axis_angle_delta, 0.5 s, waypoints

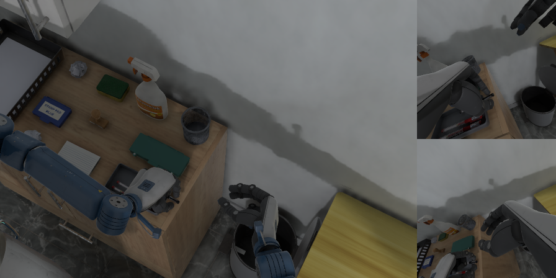R 576 -274 982, 11 89 -44, 92 -26 -30, 24, tips 21 44 177, 34 90 178, 9 89 178, -14 57 94, -30 55 84. L 535 -107 842, 18 -19 -97, -98 -5 -17, 4, tips 21 -48 176, 22 -85 178, 9 -62 105, -14 -57 94, -30 -55 85. Camera 110 -457 2382, 38 21 -90, 48 -88 0

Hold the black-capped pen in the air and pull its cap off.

right position: 0.0 0.0 0.0; gripper: 2.4; thumb: 0.0 -0.1 0.0; index: 0.0 -0.1 0.0; middle: 0.0 0.0 0.0; ring: 0.0 0.0 0.0; little: 0.0 0.0 0.0
left position: 0.0 0.0 0.0; rotation: -0.53 -0.67 0.53 0.1; gripper: 0.0; thumb: 0.0 -0.5 0.0; index: 0.0 0.5 0.0; middle: 0.0 0.0 0.0; ring: 0.0 0.0 -0.1; little: 0.0 0.0 0.0
